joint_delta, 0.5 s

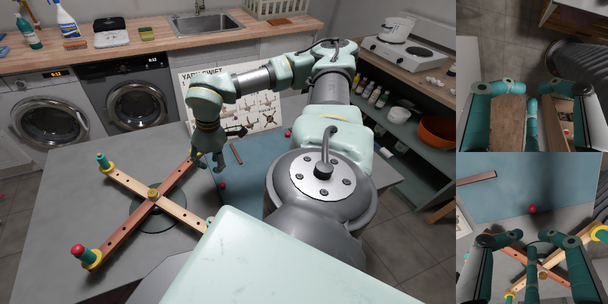R joints 85 87 -97 130 -127 97 96, 310 -409 133, 0 1 -100, -15 99 1, 28, tips 0 -26 146, 17 10 146, -17 10 146. L joints 120 65 -105 123 -111 114 -69, 381 318 295, 0 0 -100, 3 -100 0, 22, tips 0 19 133, 17 -10 133, -16 -9 133. Torso joints 449. Base. Head -61 47. Camera 63 -70 635, 33 -59 -73, -87 -49 0

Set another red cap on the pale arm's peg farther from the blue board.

R449654494347564401196502t500503501i502501501m498501501 L500499500499500500499501t500501500i500500500m500499500 B500500500
